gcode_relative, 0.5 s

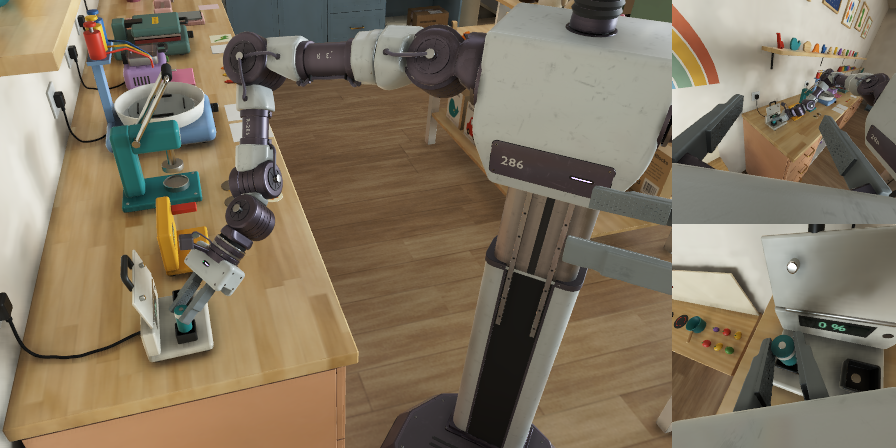R 455 -526 981, 77 -23 -60, -29 -96 0, 24. L 452 81 1422, -4 -100 -7, -99 5 -11, 104. Camera 922 78 1733, -69 -40 -61, -49 87 0

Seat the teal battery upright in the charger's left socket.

T1 G91 G1 X-0.1 Y-0.6 Z-16.4 A0.0 B0.0 C0.0 S0.5
T2 G91 G1 X-0.4 Y0.2 Z0.1
